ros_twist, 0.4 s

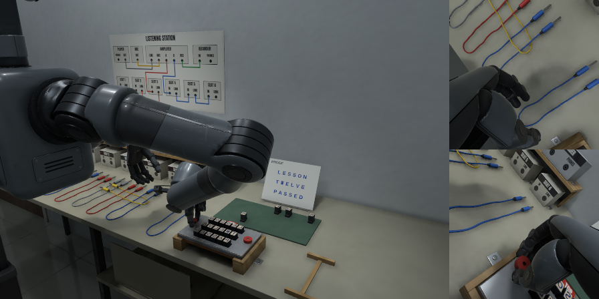R 426 -129 72, 0 0 -100, 85 53 1, 18, tips 17 30 124, 25 64 124, 6 63 124, -14 43 57. L 443 71 176, 9 -71 -70, 8 -70 71, 46, tips 17 -16 124, 26 -79 125, 6 -78 124, -15 -79 121. Base. Camera -225 -776 607, 75 59 -31, 61 -79 -1

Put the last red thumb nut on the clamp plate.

right_twist: {linear: {x: 0.000, y: 0.002, z: 0.000}, angular: {x: 0.00, y: 0.00, z: 0.00}}
right_gripper: {position: 0.027}
right_thumb: {thumb_x: -0.004, thumb_y: -0.024, thumb_z: 0.003}
right_index: {index_x: 0.002, index_y: 0.022, index_z: 0.003}
right_middle: {middle_x: 0.000, middle_y: 0.020, middle_z: 0.002}
right_ring: {ring_x: 0.000, ring_y: 0.000, ring_z: 0.003}
left_twist: {linear: {x: 0.000, y: 0.000, z: 0.000}, angular: {x: 0.00, y: 0.00, z: 0.00}}
left_gripper: {position: 0.047}
left_thumb: {thumb_x: 0.000, thumb_y: 0.000, thumb_z: 0.000}
left_index: {index_x: 0.000, index_y: 0.000, index_z: 0.000}
left_middle: {middle_x: 0.000, middle_y: 0.000, middle_z: 0.000}
left_ring: {ring_x: 0.000, ring_y: 0.000, ring_z: 0.000}
cmd_vel: {linear: {x: 0.000, y: 0.000}, angular: {z: 0.000}}
